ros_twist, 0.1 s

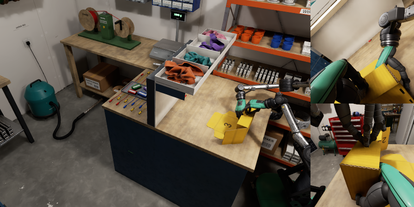R 443 -236 910, -54 36 -76, 52 85 3, 24, tips 14 30 122, 21 68 124, 4 69 124, -12 69 122, -28 71 109. L 478 -180 1012, 19 -10 -98, -85 49 -21, 0, tips 11 -40 119, 21 -46 124, 4 -49 123, -12 -51 122, -28 -87 109. Base. Camera 1021 976 1982, 5 -77 -63, -100 -7 1

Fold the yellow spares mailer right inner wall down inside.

right_twist: {linear: {x: -0.009, y: -0.015, z: -0.003}, angular: {x: 0.07, y: 0.03, z: -0.05}}
right_gripper: {position: 0.005}
right_thumb: {thumb_x: -0.003, thumb_y: 0.017, thumb_z: -0.003}
right_index: {index_x: 0.001, index_y: -0.013, index_z: -0.001}
right_middle: {middle_x: 0.000, middle_y: -0.016, middle_z: -0.004}
right_ring: {ring_x: 0.000, ring_y: 0.000, ring_z: 0.000}
right_little: {little_x: 0.000, little_y: -0.012, little_z: 0.000}
left_twist: {linear: {x: 0.000, y: 0.000, z: 0.000}, angular: {x: 0.00, y: 0.00, z: 0.00}}
left_gripper: {position: 0.000}
left_thumb: {thumb_x: 0.013, thumb_y: -0.068, thumb_z: -0.010}
left_index: {index_x: -0.001, index_y: 0.031, index_z: -0.012}
left_middle: {middle_x: 0.002, middle_y: 0.013, middle_z: -0.010}
left_ring: {ring_x: 0.000, ring_y: 0.000, ring_z: 0.000}
left_little: {little_x: 0.000, little_y: 0.010, little_z: 0.000}
cmd_vel: {linear: {x: 0.000, y: 0.000}, angular: {z: 0.00}}
